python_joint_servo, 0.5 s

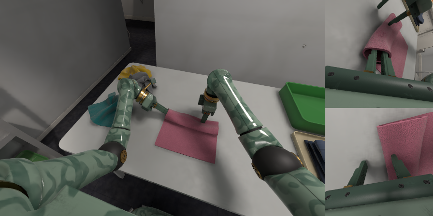R joints 64 -3 -39 60 76 -131 -7, 595 -54 22, 0 0 -100, -100 0 0, 57. L joints 41 -5 18 78 108 -144 -168, 547 119 40, 0 -87 -49, -76 -32 56, 12. Torso joints 235. Base. Head 18 50. Camera 185 24 514, 61 20 -77, 31 -95 0
right.servo_j([1.118, -0.045, -0.677, 1.052, 1.335, -2.281, -0.122])
right.gripper.move(0.057)
left.servo_j([0.712, -0.086, 0.309, 1.365, 1.877, -2.517, -2.940])
left.gripper.move(0.012)
torso.move(0.235)
base.move(0.000, 0.000, 0.000)
head.move(0.314, 0.873)

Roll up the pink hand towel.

right.servo_j([1.117, -0.045, -0.678, 1.052, 1.333, -2.279, -0.124])
left.servo_j([0.718, -0.009, 0.285, 1.363, 1.980, -2.538, -2.895])
head.move(0.312, 0.873)
